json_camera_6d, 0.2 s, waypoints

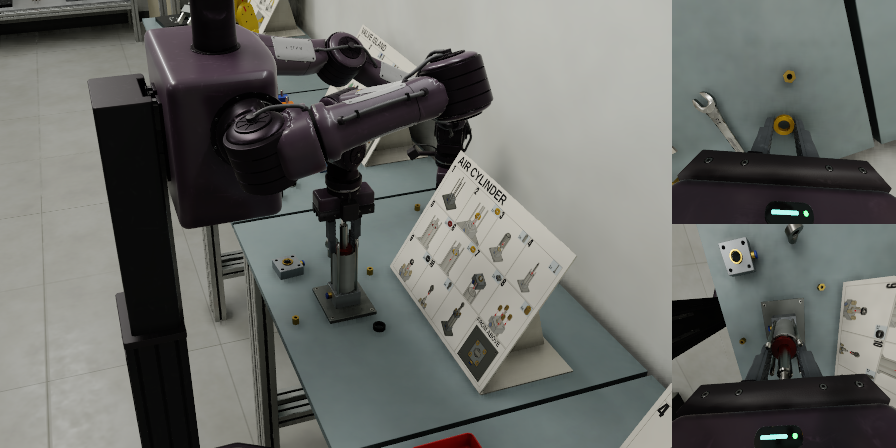R 14 39 1522, 0 85 52, 95 -17 27, 36. L 269 -41 1901, 0 86 52, 20 -51 84, 28. Base. Camera 966, 0 -86 -52
{"right": {"position": [0.014, 0.039, 1.522], "rotation": [-0.318, -0.493, 0.810, 0.948, -0.167, 0.271], "gripper": 0.036}, "left": {"position": [0.269, -0.041, 1.901], "rotation": [-0.980, -0.101, 0.168, 0.197, -0.506, 0.840], "gripper": 0.028}, "base": [0.000, 0.000, 0.000]}

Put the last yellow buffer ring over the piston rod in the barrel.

{"right": {"position": [0.015, 0.038, 1.522], "rotation": [-0.318, -0.493, 0.810, 0.948, -0.167, 0.270], "gripper": 0.050}, "left": {"position": [0.269, -0.041, 1.901], "rotation": [-0.980, -0.102, 0.169, 0.197, -0.506, 0.840], "gripper": 0.000}, "base": [0.000, 0.000, 0.000]}
